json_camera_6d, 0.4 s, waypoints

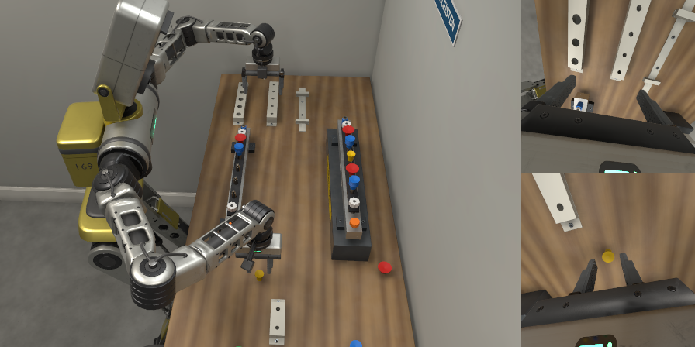R -4 244 1253, 1 70 71, -100 -3 5, 42. L 9 -286 1665, 1 71 71, 100 3 -5, 110. Base. Camera 1113, -2 -70 -71
{"right": {"position": [-0.004, 0.244, 1.253], "rotation": [-0.059, 0.710, -0.701, -0.998, -0.032, 0.051], "gripper": 0.042}, "left": {"position": [0.009, -0.286, 1.665], "rotation": [0.063, -0.707, 0.704, 0.998, 0.035, -0.055], "gripper": 0.110}, "base": [0.000, 0.000, 0.000]}

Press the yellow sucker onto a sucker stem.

{"right": {"position": [-0.003, 0.256, 1.265], "rotation": [-0.060, 0.710, -0.702, -0.998, -0.033, 0.052], "gripper": 0.042}, "left": {"position": [0.009, -0.285, 1.665], "rotation": [0.063, -0.707, 0.704, 0.998, 0.035, -0.055], "gripper": 0.110}, "base": [0.000, 0.000, 0.000]}
